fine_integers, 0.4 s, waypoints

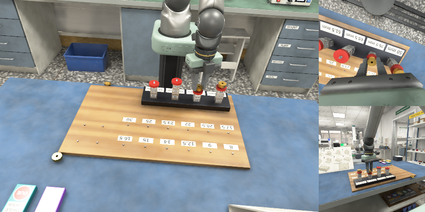R 500 91 97, 0 0 -100, -40 92 0, 25. Base. Camera 1186 -27 579, -76 -2 -65, -6 100 5
50037,9075,9696,-6402,30719,19,2535,0,0,0

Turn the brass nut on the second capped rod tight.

50037,9078,9696,7376,30500,-8,30,1,6,0
